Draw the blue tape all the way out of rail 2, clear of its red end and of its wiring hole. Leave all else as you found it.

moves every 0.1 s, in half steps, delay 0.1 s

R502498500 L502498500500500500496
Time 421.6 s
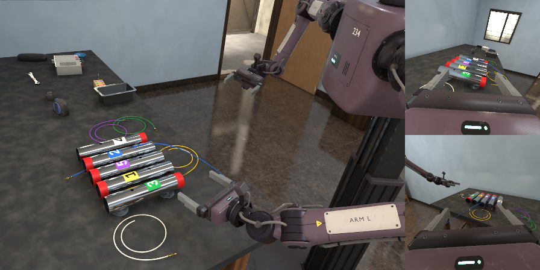C532 R549628552448507415415485550110e618552600 L510643416428507569568492573110e621590350

L500500510498498498500
L495504526497494495488
L488508550494490491500
L483512571489488486479
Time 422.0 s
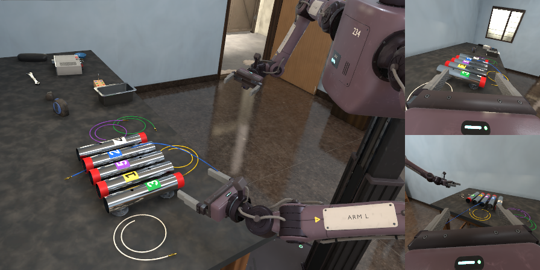C532 R549628551448507415415485550110e618552600 L509644422425512565565491576101e620592352

L480516586486486483500
L479516593486482483490
L480516596486482481500
L480516596486482481491
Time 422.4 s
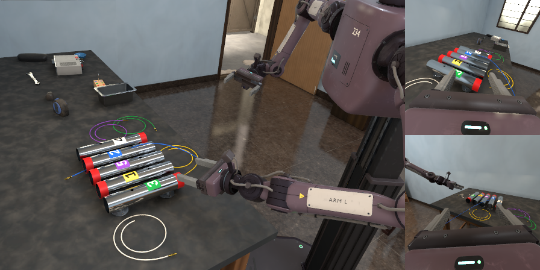C532 R549628552448507415415485550110e618552600 L504648440421527555555491583079e617599358

L479516594486482481500
L479518593486482481491
L479516593486482481500
L481518594485482479492
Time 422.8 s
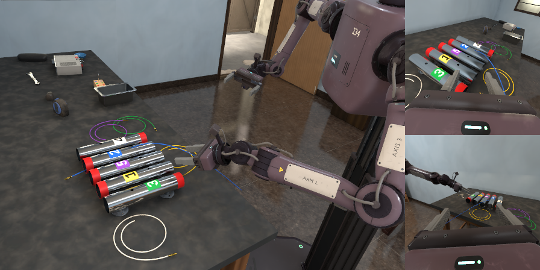C532 R549628552448507415415485550110e618552600 L498652464420546538540494591061e605614380

L484516589486482481500
L486512585488484482497
L488510568491486486500
L492506547492490491500
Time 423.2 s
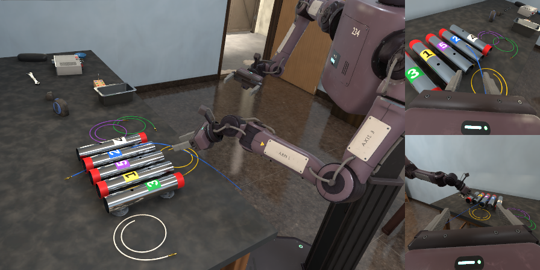C532 R549628552448507415415485550110e618551600 L494655483423559524528499596050e594617401

R503498495 L497502523495496495500
L501500506
hold
hold
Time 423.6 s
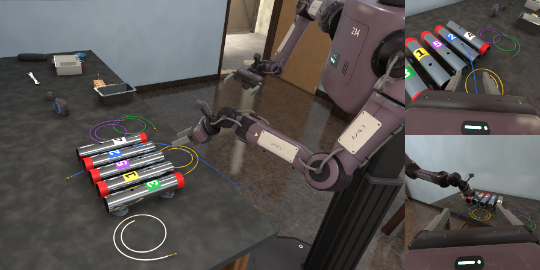C532 R549628552448507415415485550110e618551600 L493656486424562521526500596050e592616406

hold
hold
hold
L502496498
hold
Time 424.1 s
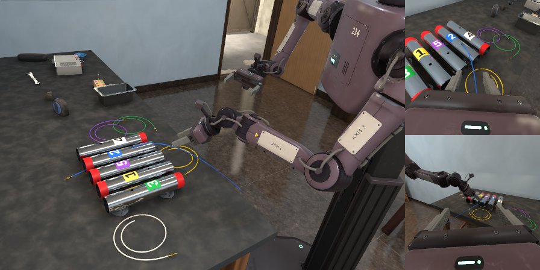C532 R549628552448507415415485550110e618551600 L493656487424562521527500596050e592616406

hold
L502500498500498500494
L494512501
L485526505500500500483
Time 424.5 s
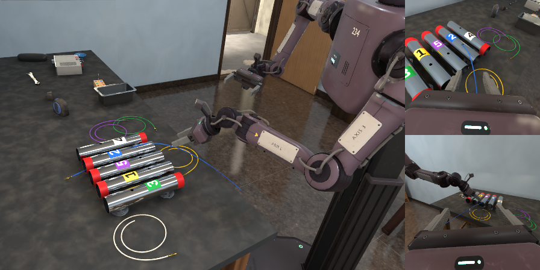C532 R549628552448507415415485550110e618551600 L493656487424562520526500597050e591616407

L475540509
L470548513500500500494
L476542511
L483528508
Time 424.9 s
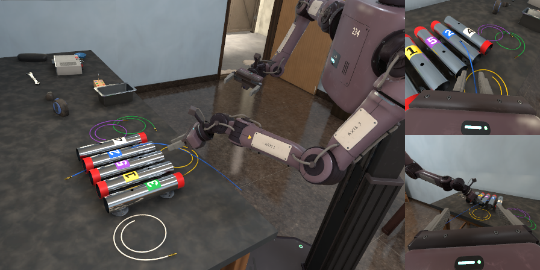C532 R549628552448507415415485550110e618551600 L487666489424562520526500597027e588615413

L492512502
hold
hold
L503500497500500500473
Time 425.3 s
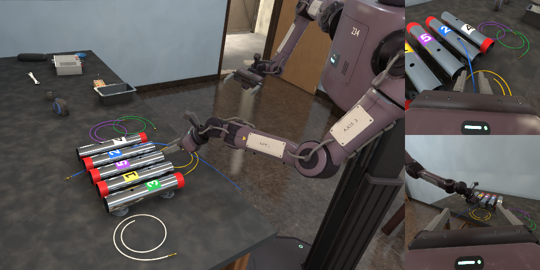C532 R549628552448507415415485550110e618551600 L485669490424562520526500597027e587614415

hold
hold
hold
hold
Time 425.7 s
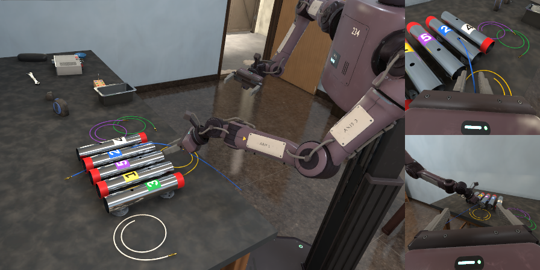C532 R549628552448507415415485550110e618551600 L485669490424562520526500597027e587614415

hold
hold
hold
hold
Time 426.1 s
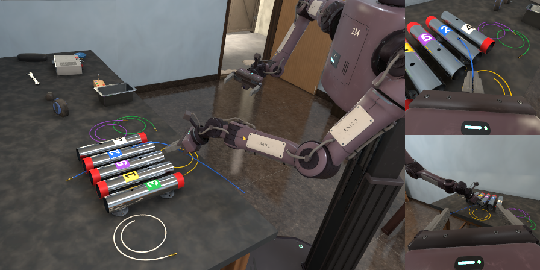C532 R549628552448507415415485550110e618551600 L485669490424562520526500597002e587614415

hold
L513482493
L524464489500498500500
L538446486500496500500
L545430482500496500500
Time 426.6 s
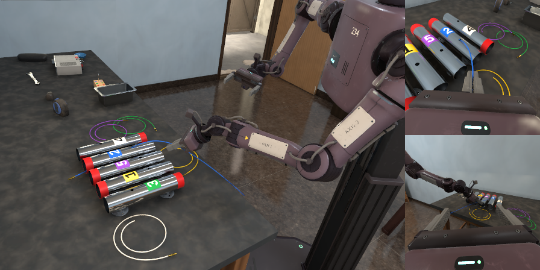C532 R549628552448507415415485550110e618551600 L487665489424562519525500597002e588615412

L551422479500496498500e500496453
L553422478500494498500
L549418481500494500500e479484460
L545416482500494498500e465474461
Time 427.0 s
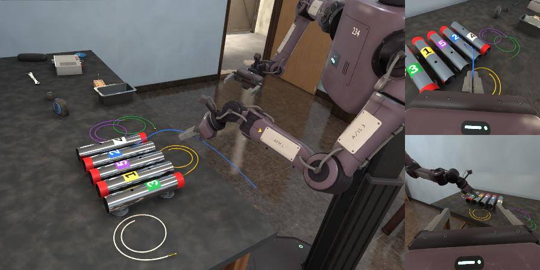C532 R549628552448507415415485550110e618551600 L498649485424563517522500598002e590615401

L541412483500492498500e461470470
L537410484
L534410487500494498500
L530408487500492498500
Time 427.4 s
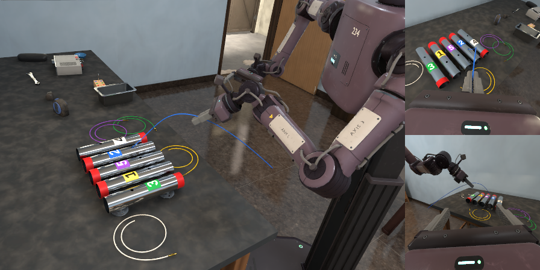C532 R549628552448507415415485550110e618551600 L508628481424564513517500598002e579606392

L526406488500494498500
L524406489500494498500
L522406489500494500500
L520412489498494500500e458458513
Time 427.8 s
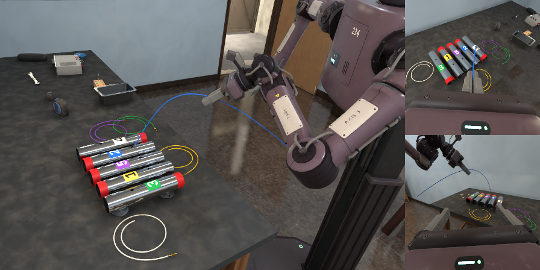C532 R549628552448507415415485550110e618551600 L513610479425565510513499599002e571599391

L517432492e467468515
L511454496500498500500e480480512
L507476496
L503490497500498500500
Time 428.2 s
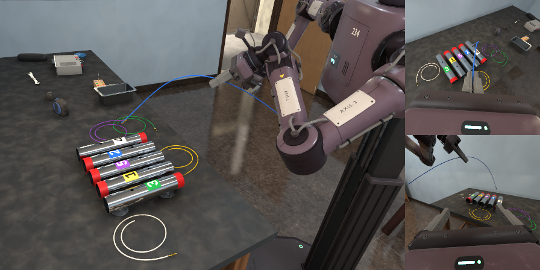C532 R549628552448507415415485550110e618551600 L517596478425565508510500599002e564592393

hold
hold
hold
hold
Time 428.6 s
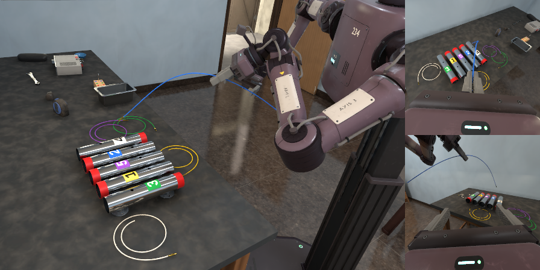C532 R549628552448507415415485550110e618551600 L517594478425565507509500600002e563591393

hold
hold
hold
hold
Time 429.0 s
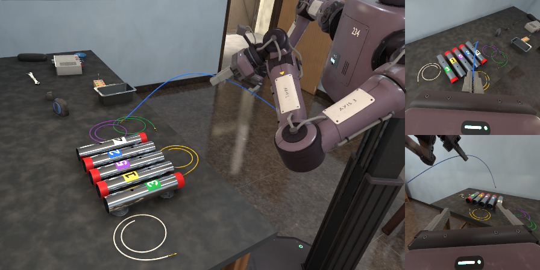C532 R549628552448507415415485550110e618551600 L517594478425565507509500600002e564591393

hold
hold
hold
hold
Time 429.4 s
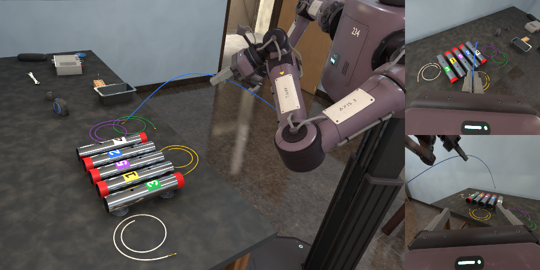C532 R549628552448507415415485550110e618551600 L517595478425565507509500600002e564591393

hold
hold
hold
hold
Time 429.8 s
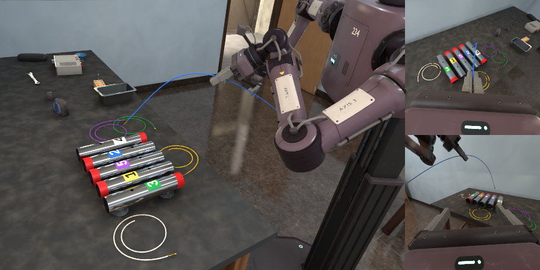C532 R549628552448507415415485550110e618551600 L517595478425565507509500600002e564591393

hold
hold
hold
hold
L494504483500498500500
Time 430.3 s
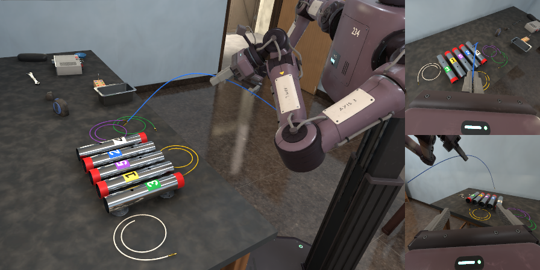C532 R549628552448507415415485550110e618551600 L517595478425565507509500600002e564591393

L482508465500494500500
L471514443500488502500
L462518426500486502500
L456522418500484500500
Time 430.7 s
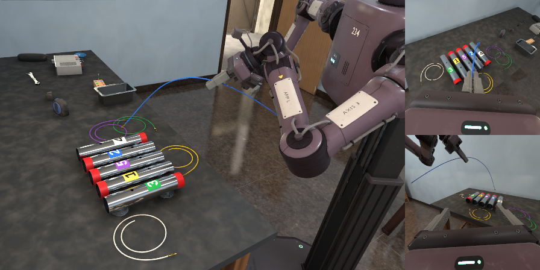C532 R549628552448507415415485550110e618551600 L512597469424565502503500600002e568593386

L453522414500482502500e530514467
L452522412500482502500e531514471
L452522410500480502500e540524479
L452524410498480502500e544528484
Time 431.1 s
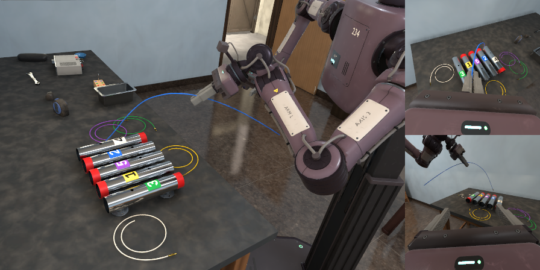C532 R549628552448507415415485550110e618551600 L501602450424565493490500599002e577598379

L452524410498482502500e541530493
L454526412500482502500e541530499
L457532413500482500500
L459542417500484502500
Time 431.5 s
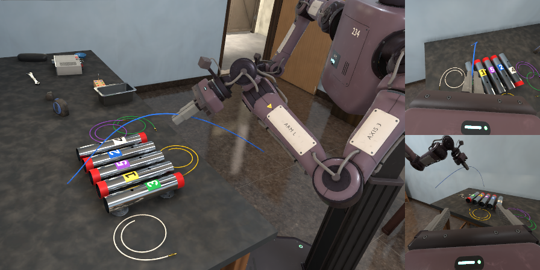C532 R549628552448507415415485550110e618551600 L491608433426565483478500597002e584603378

L465554424500486502500
L473566432498488502500e531516501
L479574439498490502500e529514500
L487584450500492500500
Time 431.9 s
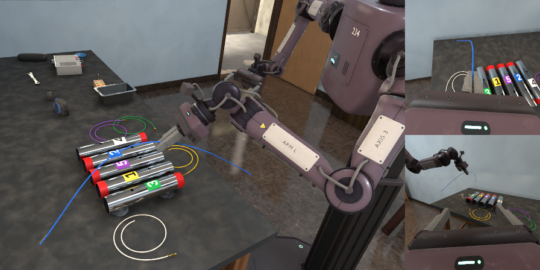C532 R549628552448507415415485550110e618551600 L482622414428564473466500594002e593609379

L496590462
L504594472500498502500
L508596480e527516511
L510598481e524516515
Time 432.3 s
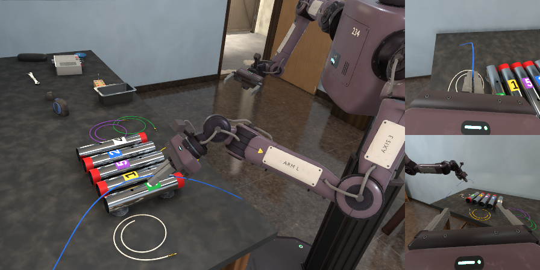C532 R549628552448507415415485550110e618551600 L481640407429564471463500593002e599612380

L510596481e517512515
L508592482e511510514
L509584484e505508515
L509570486e503506514
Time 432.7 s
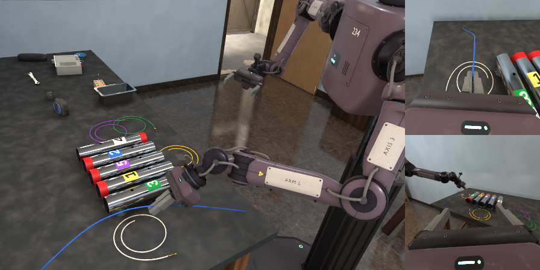C532 R549628552448507415415485550110e618551600 L483664402428564471463500593002e603615384

L508554488
L506544490
L504534491
L503518495
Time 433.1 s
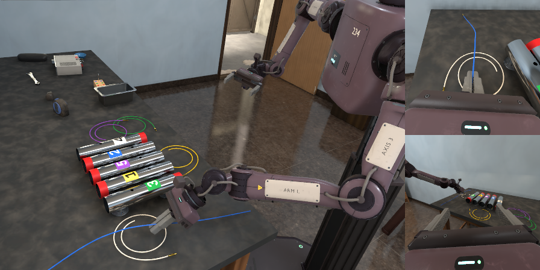C532 R549628552448507415415485550110e618551600 L484675400428564471463500593002e603615385

hold
hold
hold
L502498498500500500525
hold
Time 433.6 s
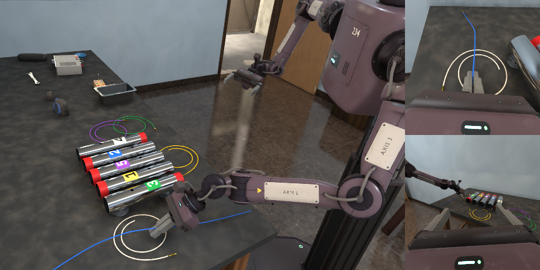C532 R549628552448507415415485550110e618551600 L484677400428564471463500593002e603616386

hold
hold
hold
hold
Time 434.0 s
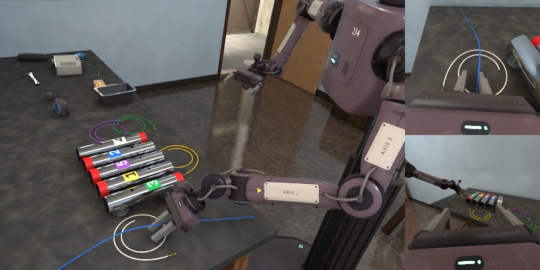C532 R549628552448507415415485550110e618552600 L484677400428564471463500593027e603616386

L506490499500500500530
L513476501
L519456504500500500531
L526434509
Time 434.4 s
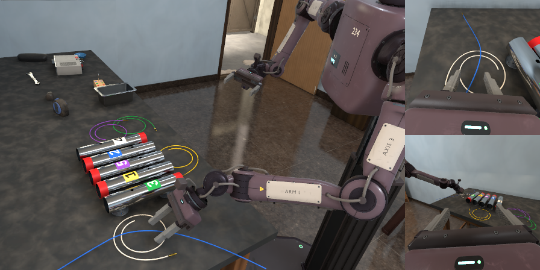C532 R549628552448507415415485550110e618552600 L485674400429564471463500593063e604615384

L535420511500500500520e523494475
L537414512
L536414513500500500518
L533418511
